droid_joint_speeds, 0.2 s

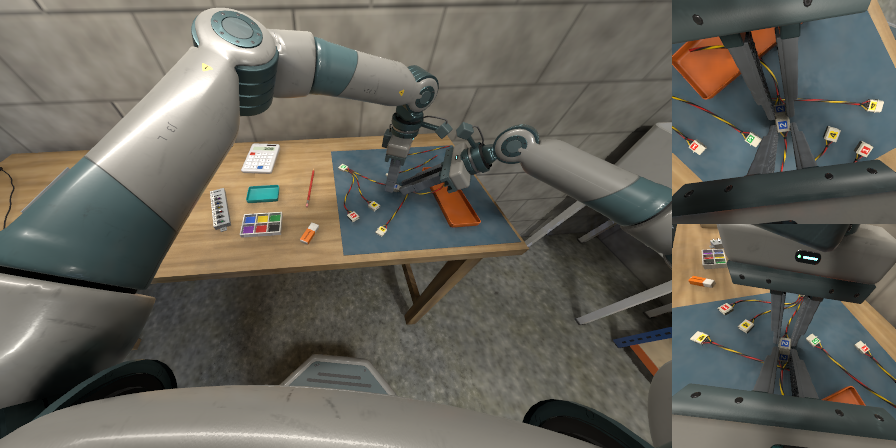R joints 69 54 -70 107 97 -55 154, 633 -158 869, 22 67 -71, 95 -31 1, 20. L joints 105 -5 -113 68 -67 74 139, 647 -117 862, 0 0 -100, -95 31 0, 24. Torso joints 594. Base. Camera 131 4 1313, 62 5 -79, 8 -100 0

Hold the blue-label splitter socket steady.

[0.01, -0.05, -0.01, -0.01, -0.04, 0.00, 0.04, 1.00, 0.00, -0.02, 0.00, -0.01, 0.00, 0.00, 0.01, 1.00, 0.000, 0.000, 0.000, 0.00]
